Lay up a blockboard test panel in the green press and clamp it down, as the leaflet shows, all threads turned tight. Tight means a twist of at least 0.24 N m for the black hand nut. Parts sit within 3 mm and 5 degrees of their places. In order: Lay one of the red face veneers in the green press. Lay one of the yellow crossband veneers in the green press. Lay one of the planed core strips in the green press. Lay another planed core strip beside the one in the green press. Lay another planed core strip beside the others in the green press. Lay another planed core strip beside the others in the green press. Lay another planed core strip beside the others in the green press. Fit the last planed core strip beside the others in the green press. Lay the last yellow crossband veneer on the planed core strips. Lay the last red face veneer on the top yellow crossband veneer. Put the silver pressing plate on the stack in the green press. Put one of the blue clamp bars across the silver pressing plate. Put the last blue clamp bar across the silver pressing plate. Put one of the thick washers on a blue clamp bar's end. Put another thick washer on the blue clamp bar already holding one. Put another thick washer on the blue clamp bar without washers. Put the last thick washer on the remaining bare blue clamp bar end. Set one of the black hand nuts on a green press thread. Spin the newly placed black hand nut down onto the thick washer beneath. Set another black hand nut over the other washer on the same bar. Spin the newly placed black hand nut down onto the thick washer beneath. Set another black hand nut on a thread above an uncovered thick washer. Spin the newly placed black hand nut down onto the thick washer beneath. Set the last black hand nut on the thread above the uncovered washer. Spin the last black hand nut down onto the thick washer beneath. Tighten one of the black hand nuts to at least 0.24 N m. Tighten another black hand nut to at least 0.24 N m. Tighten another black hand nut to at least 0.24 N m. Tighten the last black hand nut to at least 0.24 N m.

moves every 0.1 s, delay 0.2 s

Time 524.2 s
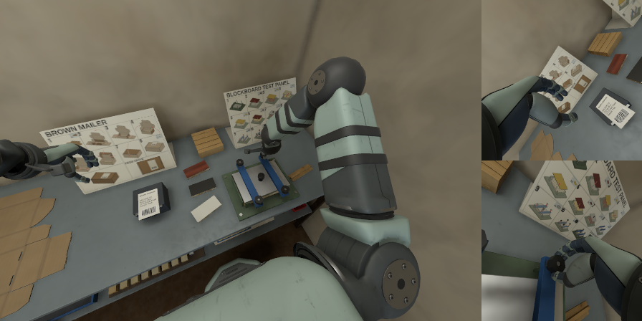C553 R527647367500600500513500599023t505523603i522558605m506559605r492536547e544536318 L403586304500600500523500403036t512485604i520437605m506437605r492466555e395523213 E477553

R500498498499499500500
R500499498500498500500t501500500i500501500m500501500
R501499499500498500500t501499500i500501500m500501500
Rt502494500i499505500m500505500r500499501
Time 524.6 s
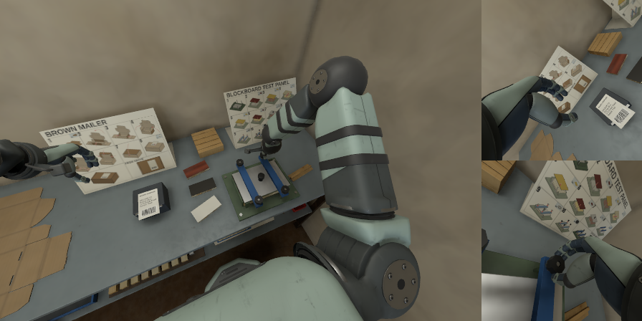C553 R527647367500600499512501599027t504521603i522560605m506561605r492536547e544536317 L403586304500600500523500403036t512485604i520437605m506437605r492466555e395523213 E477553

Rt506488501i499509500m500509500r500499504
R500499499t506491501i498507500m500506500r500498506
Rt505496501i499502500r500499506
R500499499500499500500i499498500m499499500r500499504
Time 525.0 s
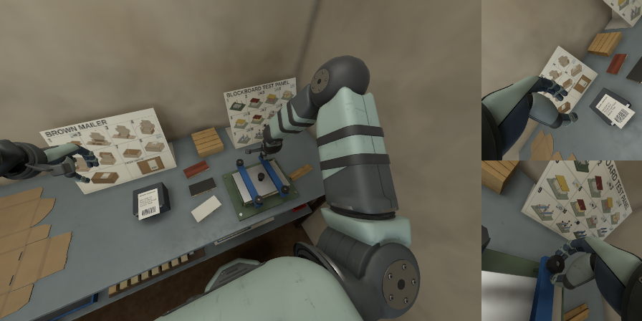C553 R527647367500600499510501600037t507516604i521565605m506566605r492535548e545536318 L403586304500600500523500403036t512485604i520437605m506437605r492466555e395523213 E477553

R501492499500498500500t502501500m499498500r500500503
R501481498501496500500t501499500i499500500m500499500
R496477496501487501500t501499500i500501500r500500501
R491479494500476501500
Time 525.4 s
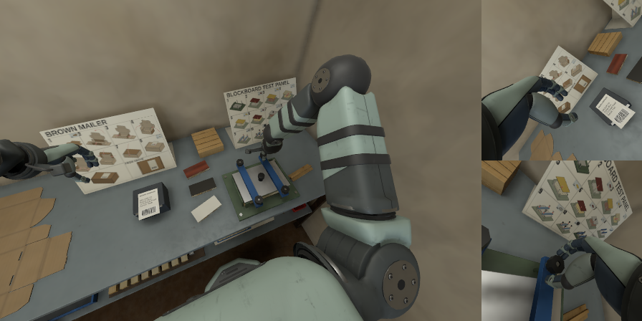C553 R527646367501600499508501600043t512512605i520567605m505568605r492534554e545535317 L403586304500600500523500403036t512485604i520437605m506437605r492466555e395523213 E477553

R489483493500470500500
R487488493500468500500
R485492493500468500500
R485495493500469500500
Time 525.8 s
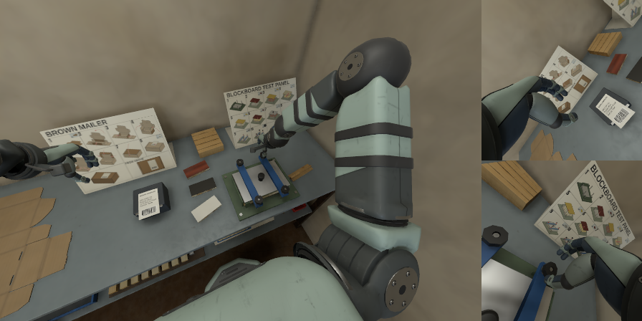C553 R524637366500600500477500597044t513511605i520568605m506567605r492534555e553528313 L403586304500600500523500403036t512485604i520437605m506437605r492466555e395523213 E477553

R485496493500469500500
R485496492500468500500
R486496492500468501500
R486497492500469501500
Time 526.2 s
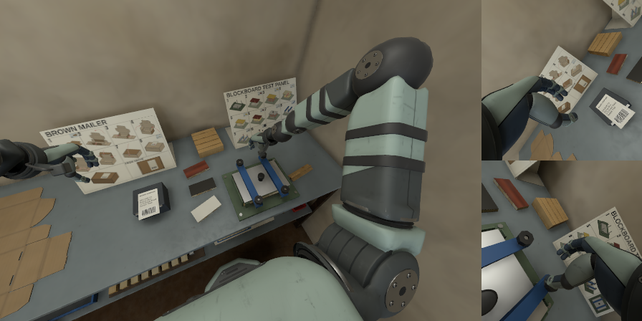C553 R516634363501600500435500576044t513511605i520568605m506567605r492534555e559528312 L403586304500600500523500403036t512485604i520437605m506437605r492466555e395523213 E477553

R486499492500469500500
R485499492500469500500
R484500492500469500500
R484502492500469500500
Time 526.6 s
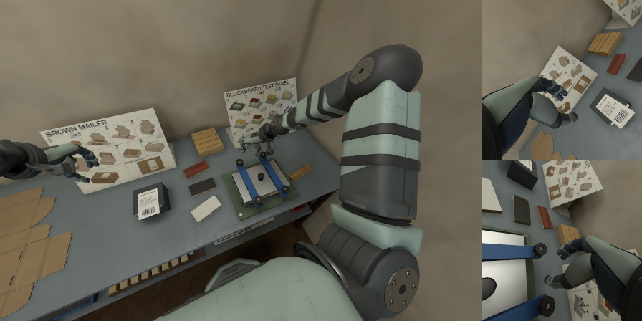C553 R510633360500600501407500536044t513511605i520568605m506567605r492534555e558531314 L403586304500600500523500403036t512485604i520437605m506437605r492466555e394523213 E477553

R485506492500470500500
R487510492500472500500
R491510494500479500500
R496508497500487500500
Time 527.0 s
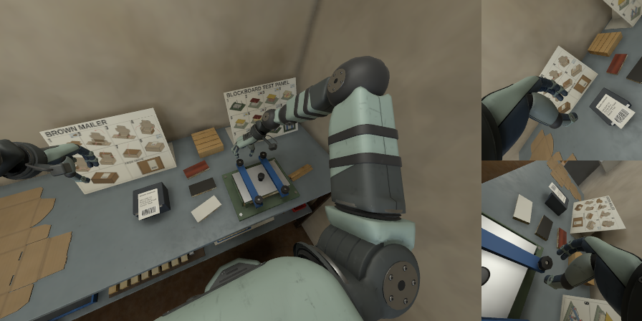C553 R503635357500600501401500489044t513511605i520568605m506567605r492534555e552537318 L403586304500600500523500403036t512485604i520437605m506437605r492466555e395523213 E477553

R499505498500492500500
R500503499500496500500
hold
R501500499
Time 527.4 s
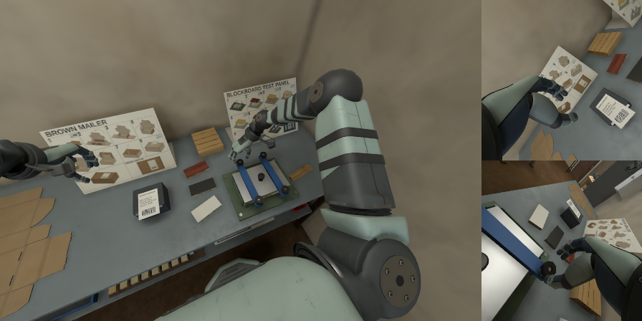C553 R500639355500600501406500466044t513511605i520568605m506567605r492534555e547543321 L403586303500600500523500403036t512485604i520437605m506437605r492466555e395523213 E477553

R501500499500500500500
hold
hold
hold
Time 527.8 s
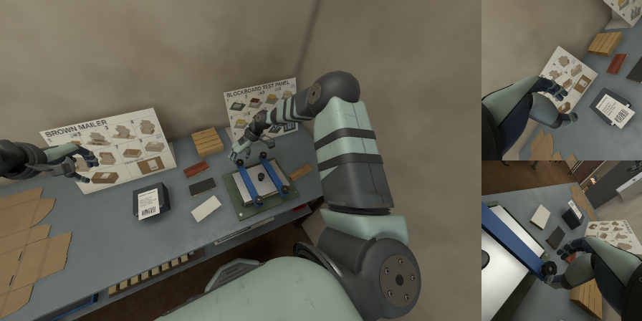C553 R500639355500600501406500465044t513511605i520568605m506567605r492534555e547544321 L403586304500600500523500403036t512485604i520437605m506437605r492466555e395523213 E477553

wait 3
R500500499500499500500
R498505502499492500500
R497511505499485501500t500501500
R498517504499483501500i500499500m500499500
R500518502500480500500
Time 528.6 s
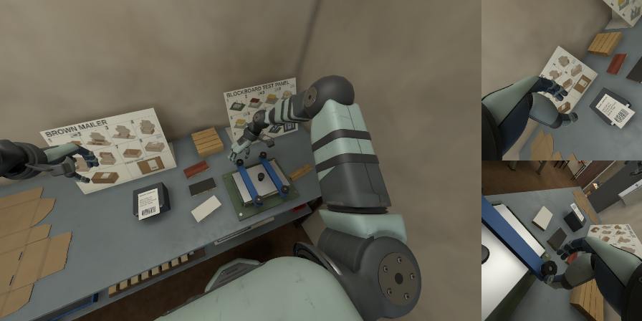C553 R499641356499600500410499457044t513511605i520568605m506567605r492534555e546546323 L403586304500600500523500403036t512485604i520437605m506437605r492466555e395523213 E477553

R500511500501473500500
R500502498501468500500
R501499498500479500500
R501499498500493500500
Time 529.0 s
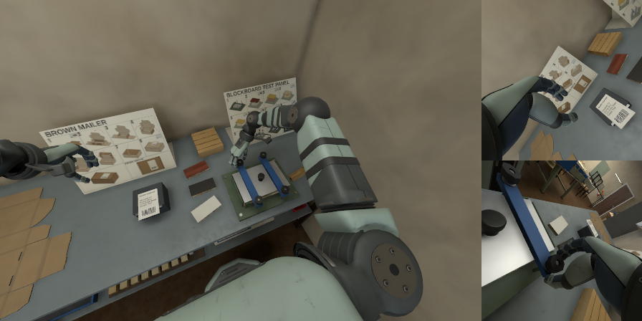C553 R499647357499600500431499427043t513512605i520567605m506567605r492534555e542559325 L403586303500600500523500403036t512485604i520437605m506437605r492466555e395523212 E477553

hold
Rt500502500i500498500m500498500
Rt500505500i500495500m500495500
Ri500495500
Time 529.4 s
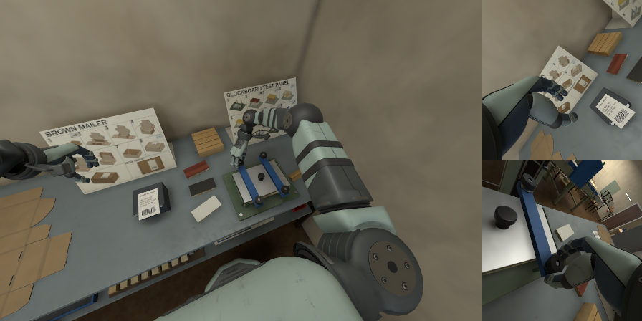C553 R499647357499600500441499419042t513512605i520567605m506567605r492534555e540564326 L403586303500600500523500403036t512485604i520437605m506437605r492466555e395523213 E477553

Rt500505500i500495500m500495500
Rt500504500i500495500m500495500
Rt500504500i500499500m500495500
Rt500505500m500501500
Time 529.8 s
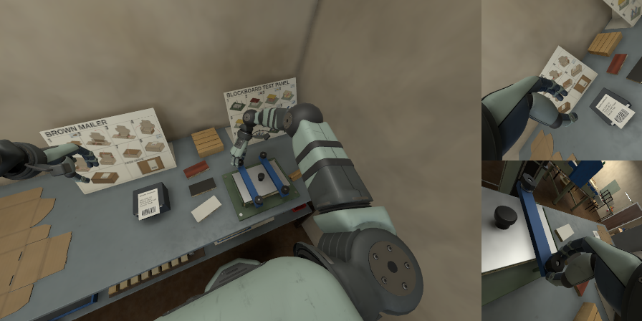C553 R499647357499600500441499419033t513516605i520562605m506562605r492534555e539564326 L403586303500600500523500403036t512485604i520437605m506437605r492466555e395523213 E477553

Rt500502500i500501500
Rt501510498i499492499m499493498r500500499
Rt502520494i498486497m499486496r500500497
Rt501520493
Rt502522492i499486496m500488495
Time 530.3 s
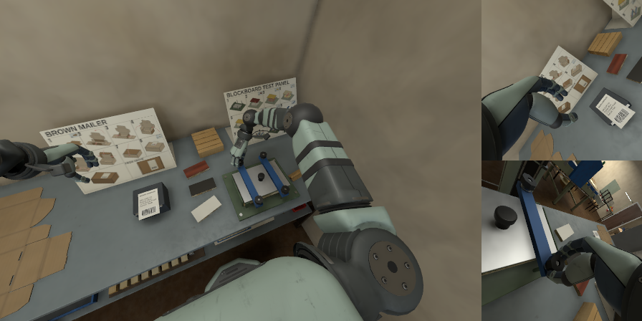C553 R499647357499600500441499419028t513521605i520562606m505561605r492534555e539564326 L403586303500600500523500403036t512485604i520437605m506437605r492466555e395523213 E477553

Rt501519494i499488497m500490497r500500498
Rr500500498
Rr500500498
R501499499500502500500r500500498
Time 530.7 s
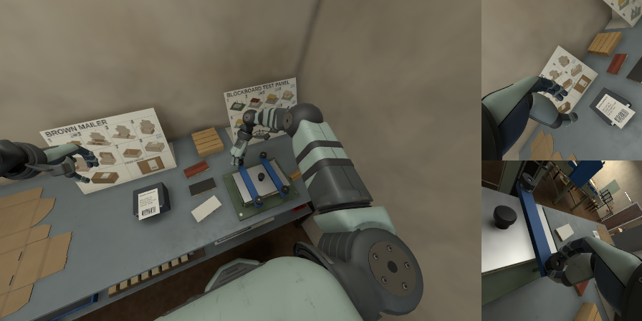C553 R499647357499600500441499419025t513522604i520560605m505558605r492534552e540564326 L403586303500600500523500403036t512485604i520437605m506437605r492466555e395523213 E477553

R501499499500511500500t501521493i498487497m500490496r500500498
R501499499500523500500t501519494i498488497r500501498
R501499499500534500500m500491497r500501498
R500499499500542500500t503519494
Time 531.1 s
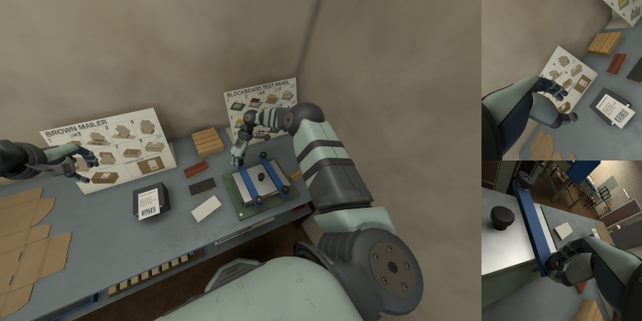C553 R499647357499600499435499424024t512522604i520560605m505557605r492534549e541562326 L403586303500600500523500403036t512485604i520437605m506437605r492466555e395523213 E477553

R500500498500546500500r500501499e519472493
R500500498500546500500
R499500498500545500500t504522493m500492497
R499500498500546500500t505525491i498487496m500490496
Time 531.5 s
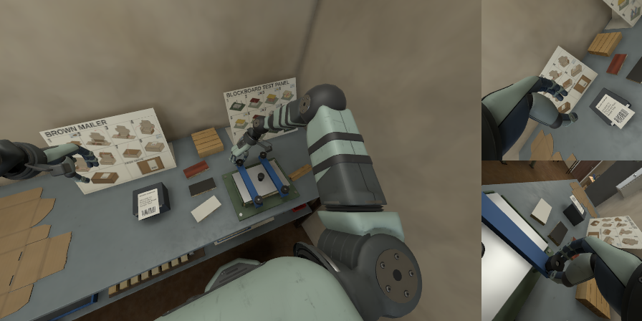C553 R499647357499600499403499475024t511521604i520559605m505557605r492535547e547549323 L403585303500600500523500403036t512485604i520437605m506437605r492466555e394523213 E477553

R499500498500546500500t505528489i498486496m500489495
R498500498500544500500t506529489i498485496m500488495
R498500498500535500500
R498500498500526500500
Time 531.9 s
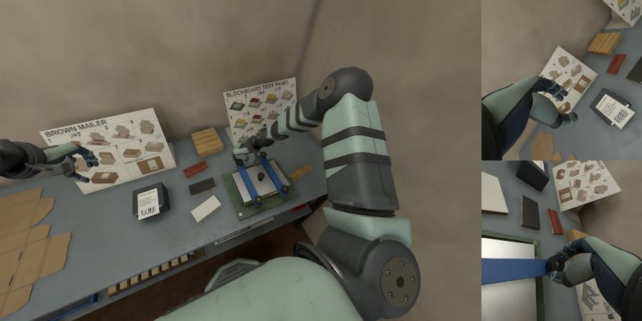C553 R499647357499600499407500536024t511521604i520559605m504557605r492536547e551540320 L403585304500600500523500403036t512485604i520437605m506437605r492466555e394523213 E477553

R498500499500523500500
R498500499500522500500
R498500499500522500500
R498500499500522500500e481501499
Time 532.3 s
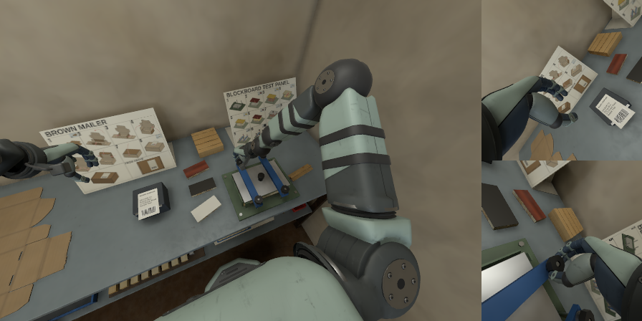C553 R499647357499600499439500579024t510521604i520558605m504556605r492536547e546537318 L403585304500600500523500403036t512485604i520437605m506437605r492466555e395523213 E477553

R498500499500522500500
R498500499500522500500
R498500499500522500500
R498500499500522500500t508529488i498485495
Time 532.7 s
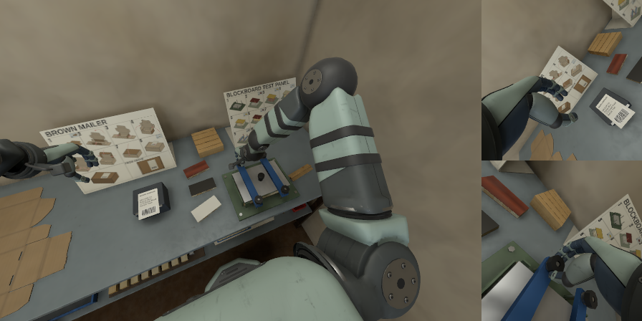C553 R499647357499600500468500595024t510521604i520558605m504557605r492536547e539536317 L403585304500600500523500403036t512485604i520437605m506437605r492466555e395523213 E477553

R499499499500522500500
R499499499500522500500
R499499500500523500500
R499499500499523500500
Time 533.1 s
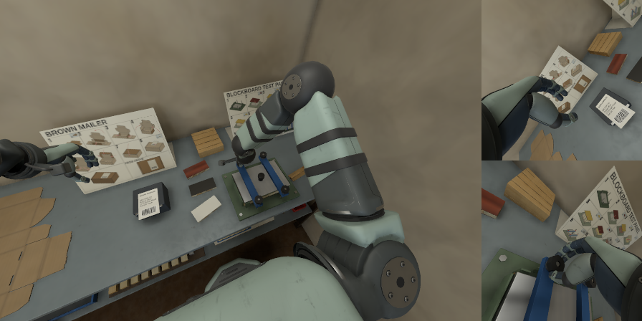C553 R500647356499600500500500600024t510522604i520559605m504557605r492536547e530538316 L403585304500600500523500403036t512485604i520437605m506437605r492466555e395523213 E477553

R499499500499523500500
R499499499500522500500
R499499499500522500500
R499499499500523500500
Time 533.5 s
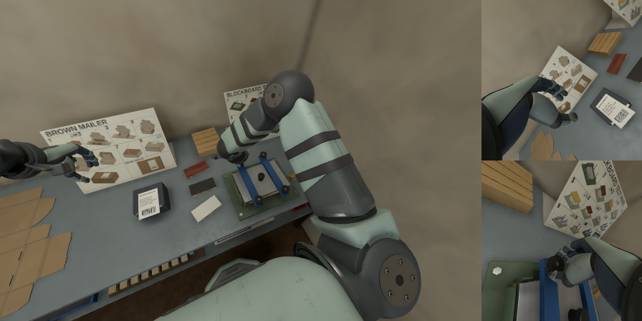C553 R500647356499600499534501594024t510522604i520558605m504557605r492536547e522541315 L403585304500600500523500403036t512485604i520437605m506437605r492466555e395523213 E477553

R499499499500523500500t509529488
R499499499500522500500
R499498499500522501500
R499498499499523501500t511528489i498484495
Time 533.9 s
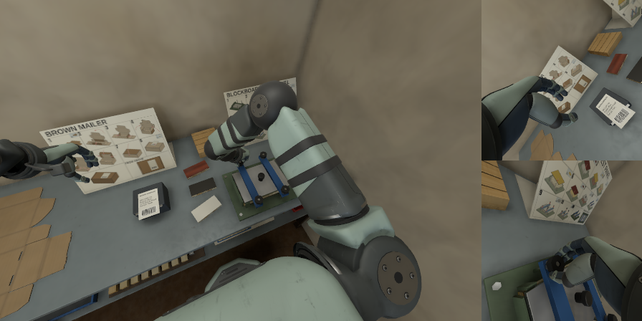C553 R500647356499600500563501578023t509522604i520558605m504557605r492536547e516545314 L403585304500600500523500403036t512485604i520437605m506437605r492466555e395523213 E477553

R499498499499523500500
R499498499500521500500
R499498499500513501500
hold
